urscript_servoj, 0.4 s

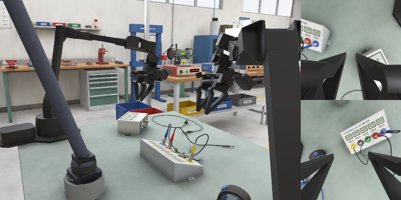R joints 45 29 57 20 107 80, 330 -104 190, -40 6 -91, 48 86 -16, 66. L joints 38 12 88 14 94 44, 321 202 170, -32 -6 -95, -12 99 -2, 18. Camera -213 -540 373, 60 77 -23, 79 -62 1
servoj([0.7897, 0.5148, 1.0002, 0.3473, 1.8666, 1.3940]) # right
rq_move(0) # right
servoj([0.6635, 0.2023, 1.5278, 0.2475, 1.6349, 0.7700]) # left
rq_move(185) # left

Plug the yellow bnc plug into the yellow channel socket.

halt
